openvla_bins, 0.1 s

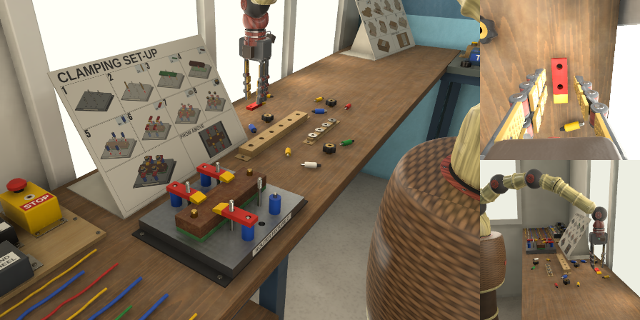R 48 -210 1238, 1 87 49, -80 -29 53, 40. Base. Camera 460, -1 -87 -49

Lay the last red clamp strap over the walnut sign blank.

128 132 131 128 128 128 78 128 128 128
